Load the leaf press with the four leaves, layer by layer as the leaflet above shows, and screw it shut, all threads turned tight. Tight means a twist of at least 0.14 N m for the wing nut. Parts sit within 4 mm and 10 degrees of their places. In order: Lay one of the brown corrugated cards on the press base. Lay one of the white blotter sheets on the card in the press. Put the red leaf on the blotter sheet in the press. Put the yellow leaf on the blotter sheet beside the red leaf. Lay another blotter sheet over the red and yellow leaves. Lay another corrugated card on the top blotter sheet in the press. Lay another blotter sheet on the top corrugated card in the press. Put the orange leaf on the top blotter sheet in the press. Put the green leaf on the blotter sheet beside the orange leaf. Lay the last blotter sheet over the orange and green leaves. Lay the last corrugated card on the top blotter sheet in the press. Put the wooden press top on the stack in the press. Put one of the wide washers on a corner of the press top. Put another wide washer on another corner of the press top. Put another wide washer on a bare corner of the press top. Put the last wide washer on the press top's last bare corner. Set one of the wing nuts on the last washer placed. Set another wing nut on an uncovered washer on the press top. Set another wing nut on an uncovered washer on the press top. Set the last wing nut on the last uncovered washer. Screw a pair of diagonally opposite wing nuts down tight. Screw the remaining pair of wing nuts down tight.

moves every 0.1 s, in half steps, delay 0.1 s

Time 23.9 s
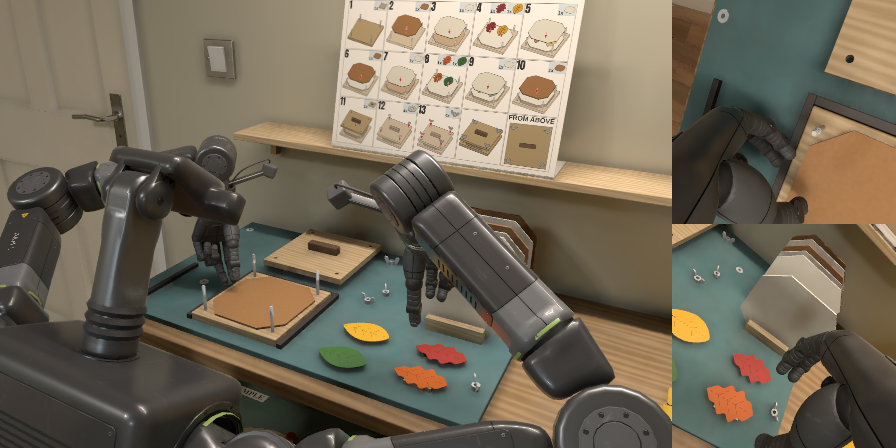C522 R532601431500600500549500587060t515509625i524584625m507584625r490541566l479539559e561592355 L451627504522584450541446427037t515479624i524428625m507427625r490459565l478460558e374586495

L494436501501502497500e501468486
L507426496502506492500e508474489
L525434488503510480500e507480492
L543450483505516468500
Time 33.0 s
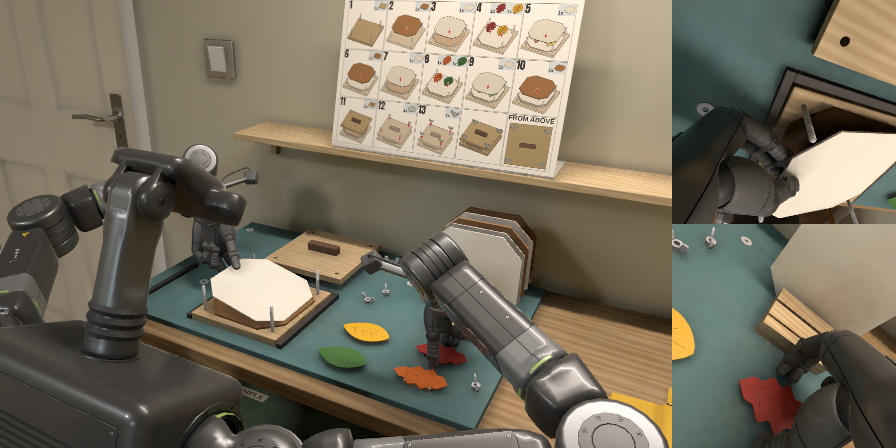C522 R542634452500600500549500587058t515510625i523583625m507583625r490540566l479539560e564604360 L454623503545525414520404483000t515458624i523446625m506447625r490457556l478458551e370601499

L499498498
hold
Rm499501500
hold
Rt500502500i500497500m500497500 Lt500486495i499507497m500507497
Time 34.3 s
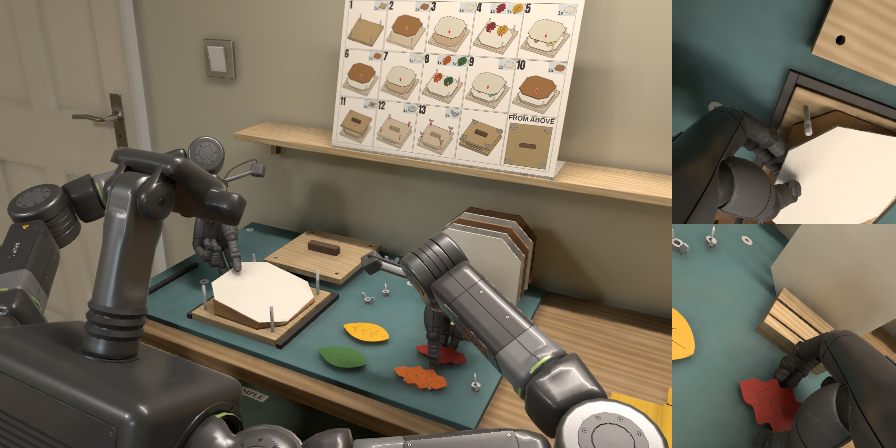C522 R543634452499600500549500587048t515513625i524576626m506577626r490540566l479539560e564604360 L454624502538551423532415459013t515466624i523438625m506439625r490458557l478459552e373595498

Rr500500499l500500499 L501498493537504521500t500512500r500501504l501502506
L499500494534504520500r500501506
R497494499 L499500494534504520500t500503500i500499500r500501505l500500503e520468491
R496490500 L495500496533502518500r500501503l500500502
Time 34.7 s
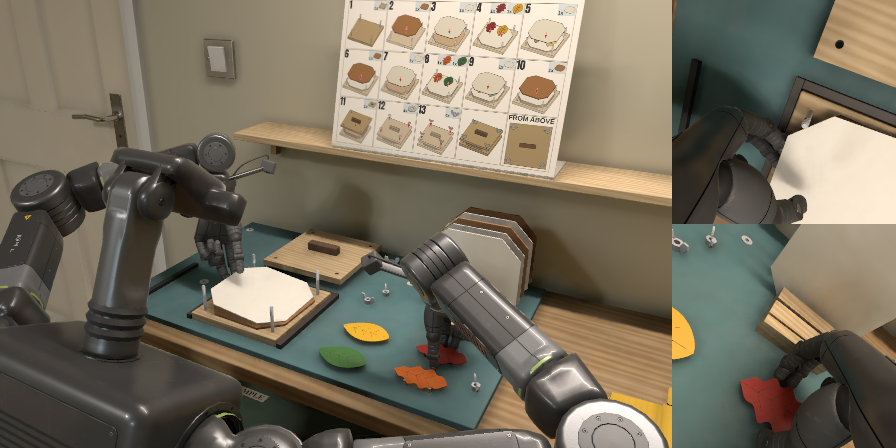C522 R543634452499600500549501587048t515514625i524576626m506577626r490540565l478539559e564604360 L454625501526574438542433438036t515478624i524427625m507428626r490460564l478461558e376588496

R485482506502494499500l501501499 L487500501526502513500r500500502
R468480513502484499500 L477500508516502507500
R442480528500470500500 L478498510506500503500
R420480541500456500500e495476553 L483494507501500502500
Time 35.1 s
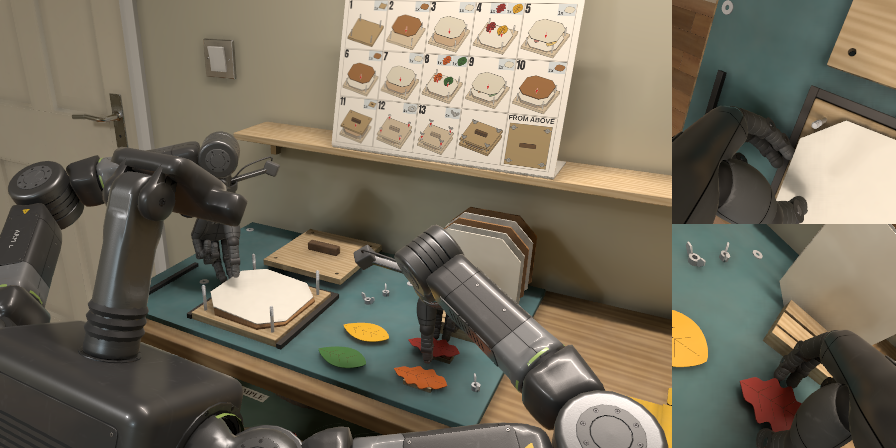C522 R536631455500600500539500592048t515514625i524576626m506577626r490540565l479540558e564602364 L451625503520583448545445430036t515479624i524428625m507428626r490460566l478461559e375585495

R404482549500448500500 L487482505e495482491
R394482553500442500500 L487464505e496466484
R390482553500442500500 L488442502499500498500e499462482
R391484552502442499500 L486434503495502496500
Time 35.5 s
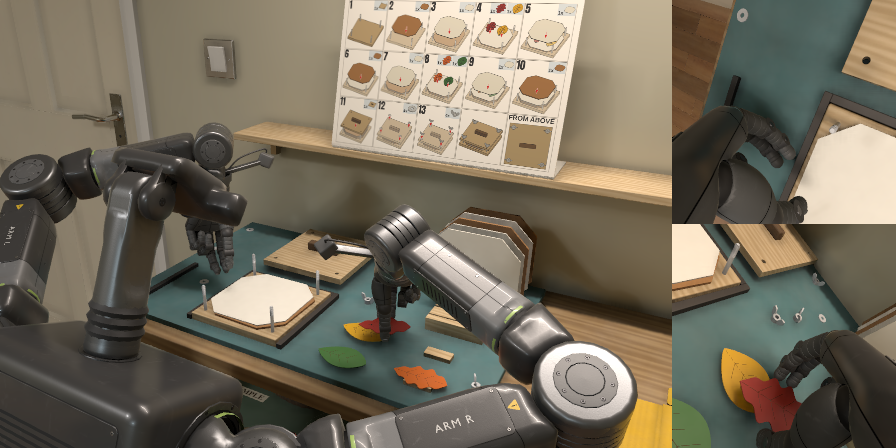C522 R515627466500600500500500600048t515514625i524576626m506577626r490540565l479540558e562596380 L448619504520583448545445430036t515479624i524428625m507428626r490460566l478461559e374580493

R392486554501442502500 L478436510490504490500
R392486554501442502500 L467446514482504480500
R391484555500442500500 L452464520473506472500
R392484552502442499500 L440476524468510468500
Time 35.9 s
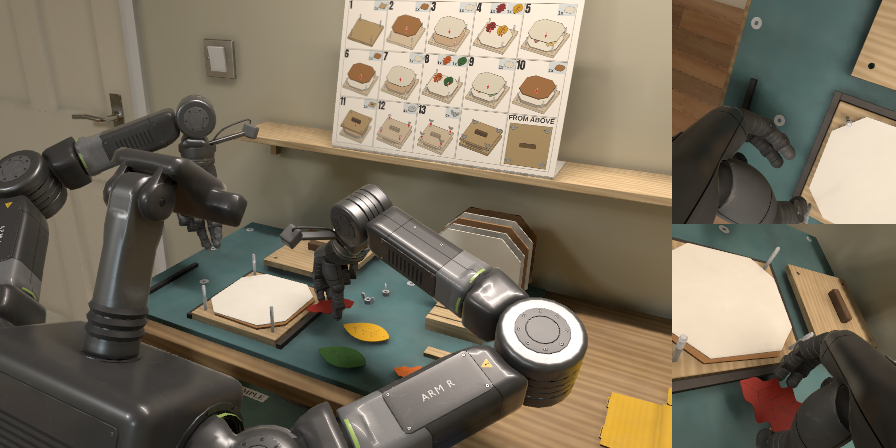C522 R493625477500600499459501591048t515514625i524576626m506577626r490540565l479540558e555596400 L442608506528573437535431436036t515479624i524428625m507428626r490460566l478461559e368581492

R392484554501442502500e441502600 L439484525467510466500
R396486552501442502500e431504598 L447486521469510469500
R399484550503444501500t499502500e424506593 L462490514476508477500
R409484542503450501500e423508583 L477490508485504486500
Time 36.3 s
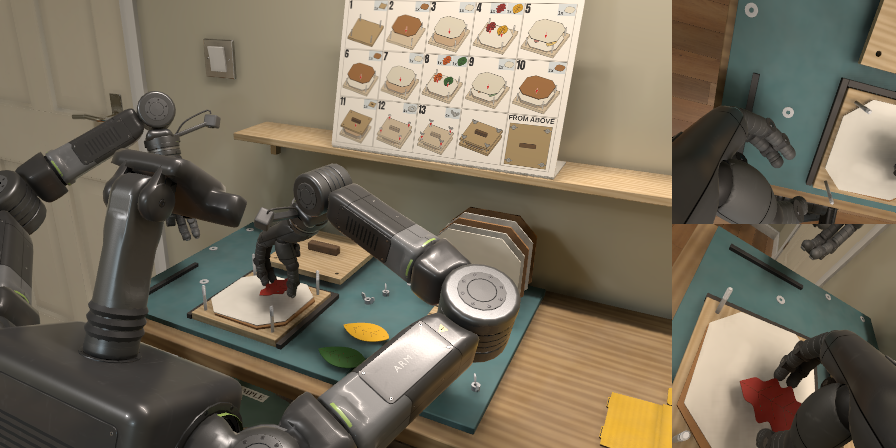C522 R471622489500600500425501566048t515514625i524576626m506577626r490540565l479540558e541596420 L431604511537550422514414452036t515479624i524428625m507428626r490460566l478461559e359589492

R431488532501462502500e434508562 L489494501493502492500
R456494520500474500500
R482494508
hold
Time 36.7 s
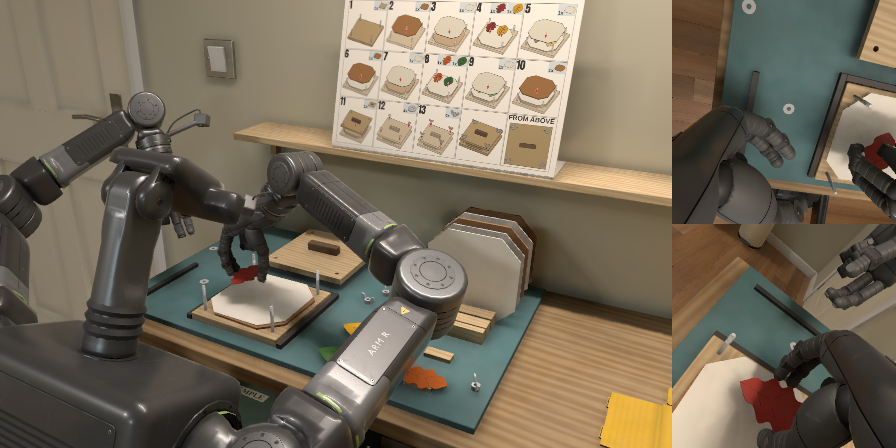C522 R460621494500600499413501549048t515514625i524576626m506577626r490540565l479540558e530597430 L430604512538546420510412454036t515479624i524428625m507428626r490460566l478461559e358590492

hold
R501498497
Rt500502500
hold
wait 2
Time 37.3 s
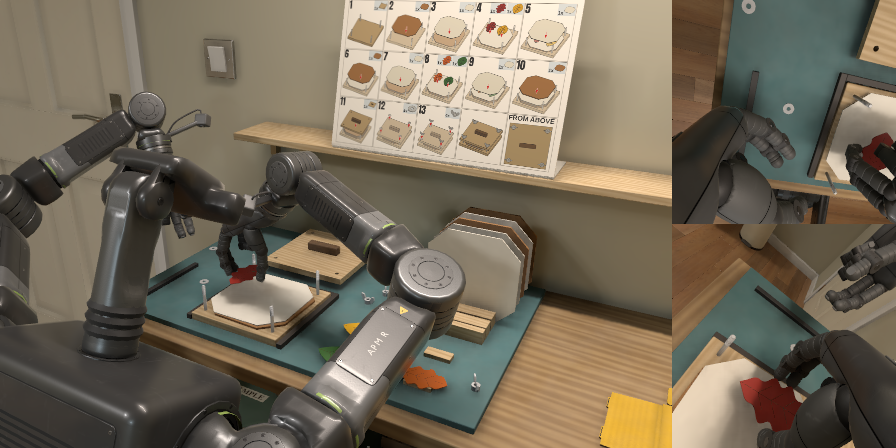C522 R460621494500600500413500550048t515514625i524576626m506577626r490540565l479540558e531597429 L430604512538546420511412454036t515479624i524428625m507428626r490460566l478461559e358590492

hold
R503498496 L502498495
R504498495
L503496496
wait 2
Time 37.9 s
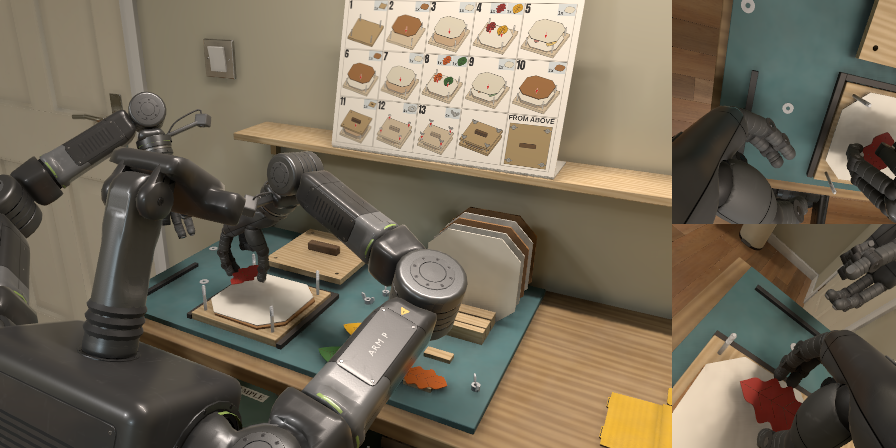C522 R460621494500600500413500550048t515514625i524576626m506577626r490540565l479540558e531597429 L430604511538546420511412454036t515479624i524428625m507428626r490460566l478461559e358590492

hold
Lt503499500i500497500m500499500
Lt527486498i501485501m500489502r500500502l500500501
Lt547466487i502457493m500462502r499494531l500501513
Lt547447470i502440477m499442492r494455554l494482539
Rt501501500 Lt521440458m498442479r495409535l484441539
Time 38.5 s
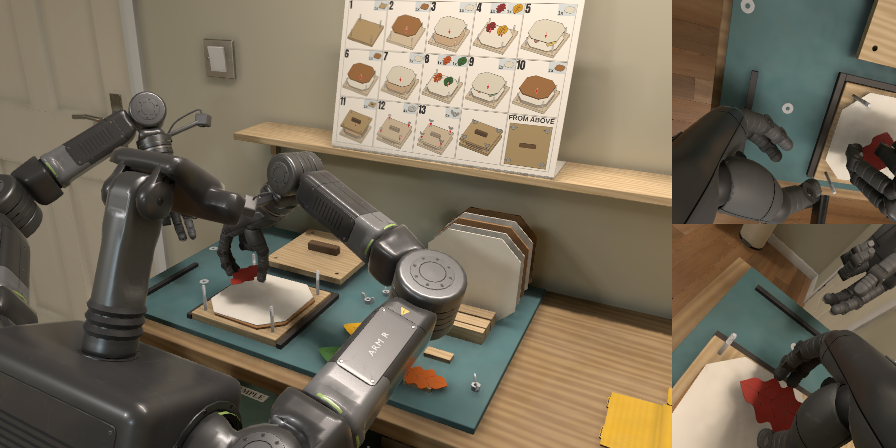C522 R460621494500600500413500550048t515514625i524576626m506577626r490540565l479540558e531597429 L430604511538546420511412454044t555456618i526395623m507400629r488459588l479462569e358590492

Lt492449462i500477483m498465481r497410501l480420509
Lt485471478i500492492r495449482l485441487
Lt492491494i499497497m499493494r498484488l497479488
Lt499506506i494517514m499514509r498499499l500494494
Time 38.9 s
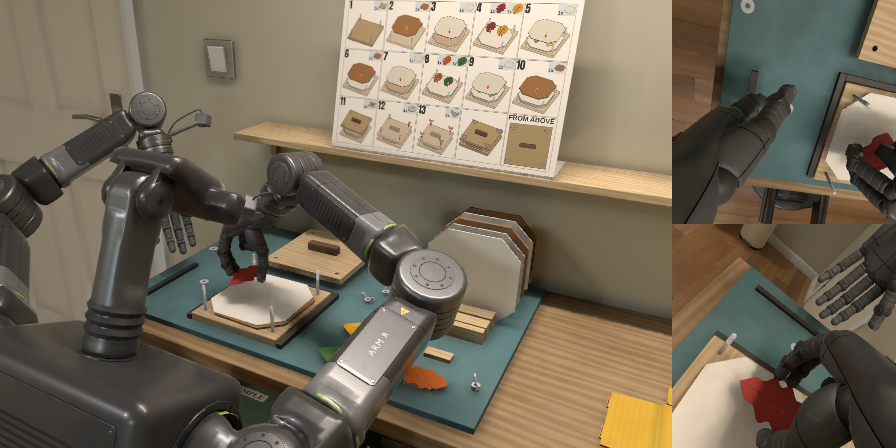C522 R460621494500600500413500550048t516514625i524576626m506577626r490540565l479540558e531597429 L430604511538546420511412454026t559398575i526360601m505353609r484363605l458383591e358590492

Lt495520513i491551528m499561517r501540516l503515510
Lt484533512i493579522m501595489r505585501l510553512
Lt472542502i497567508m503579454r506587464l517575485
Lt471538492i501542496m501538453r504549449l513557460
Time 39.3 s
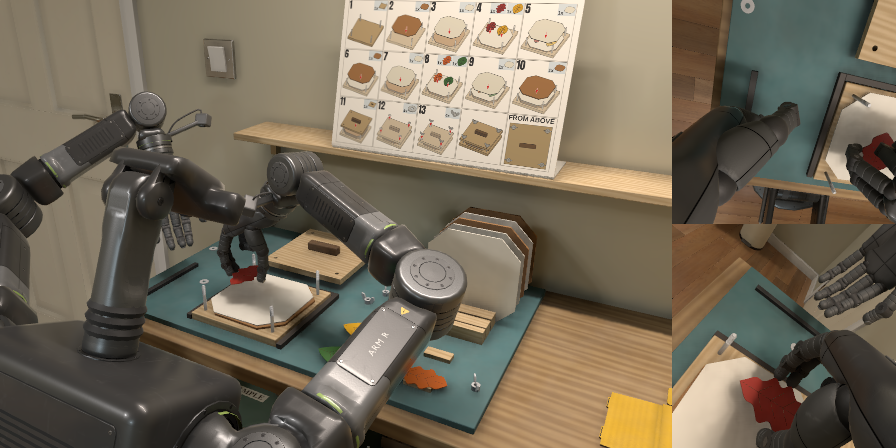C522 R460621494500600500413500550048t516514625i524576626m506577626r490540565l479540558e531597429 L430604511538546420511412454000t546423589i517426629m505437612r487431614l466422604e358590492

Lt481524496i501515497m501508476r502513465l511522464
Lt490511496l503503485
Lt498503498i500502499m500500498r500501495l501500494
R505496493500502500500 L503500496503502501500t499502499r500500498
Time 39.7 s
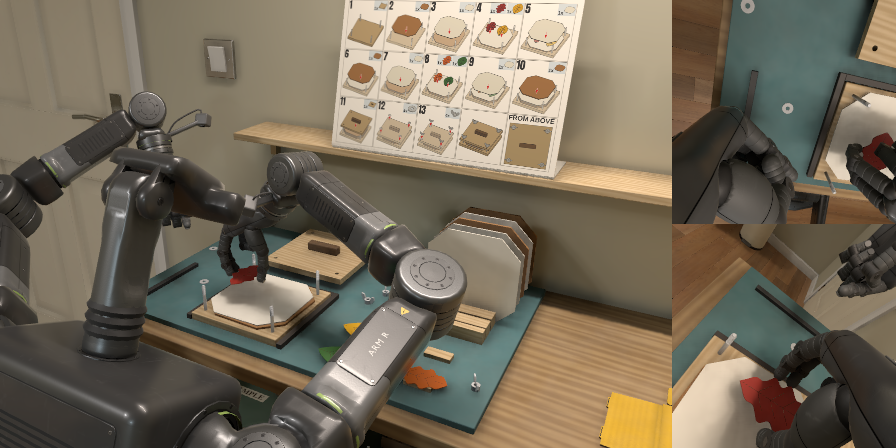C522 R460621494500600500413500550048t516514625i524576626m506577626r490540565l479540558e531597429 L430604511538546420511412454000t522454582i517450625m506456575r490460568l478462563e358590492

R515494482500508500500 L506502494509506500500t499501499
R533492465500520500500 L510504490520512495500
R555488446501532502500 L515508487534520490500
R571484430503542501500e570480421 L519514485542526488500
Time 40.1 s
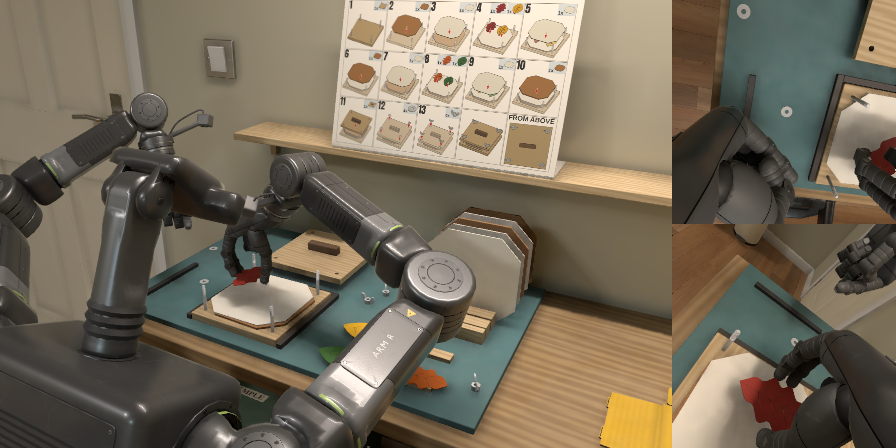C522 R465620489500600500419500558048t516514625i524576626m506577626r490540565l479540558e539596422 L432605511534553423506417445000t522455581i517452624m506456574r490460566l478462560e356590492

R578484422500548500500t499502500e570474408 L522516483546528488500e483500494
R581484420500552500500e562478403 L522516483548530487500e479500491
R583484419500552500500e555484398 L521518484549530486500
R582484417500552500500e548488397 L521520484549532489500
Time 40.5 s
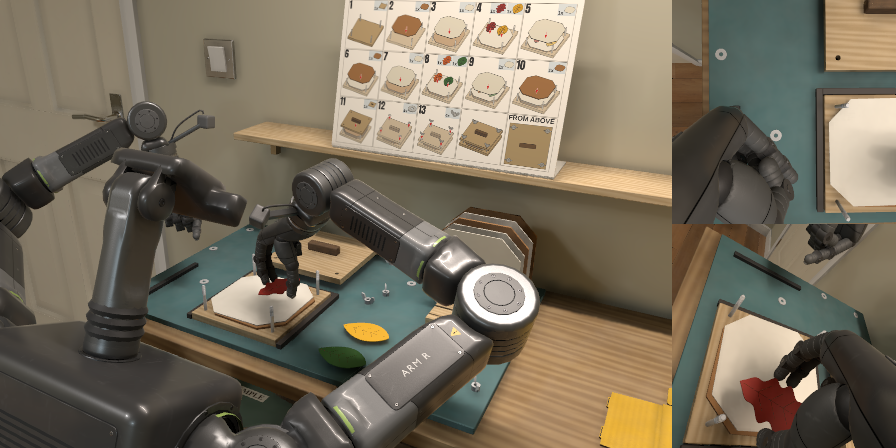C522 R481617474500600501444499583048t515514625i524576626m506577626r490540565l479540558e553591401 L436610508525574438485440422000t521455581i517452624m506456574r490460566l478462560e352591490

R582484417497552499500e537490399 L521520481546534492500
R585484418497552499500e532496397 L524520482544538496500
R583484419498552501500e524500399 L522520483541540500500
R582484417500552500500 L522520483540542502500
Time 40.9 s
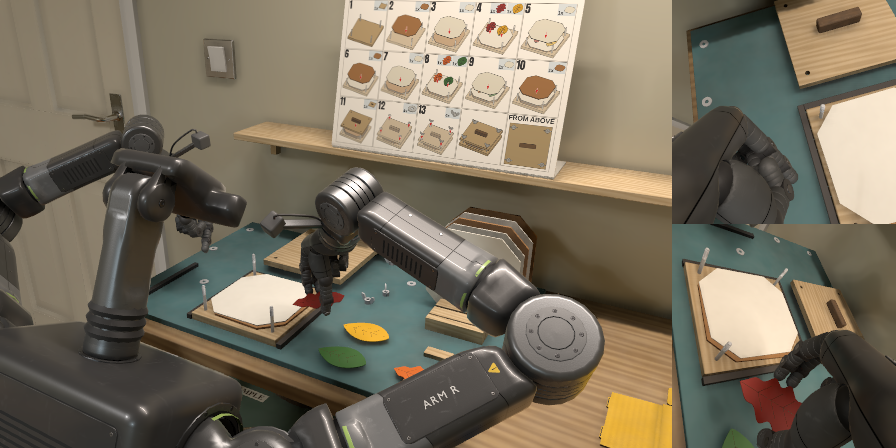C522 R499614457500600501478499598048t515514625i524576626m506577626r490540565l479540558e560590379 L440615506515590460460469414000t521455581i517452624m506456574r490460566l478462560e350592490

R582484417499552498500 L521522481541544504500
R581484420497550499500 L521524481540542505500
R576484427497548499500 L520520482538540506500
R564486439497540499500 L517518486532534505500
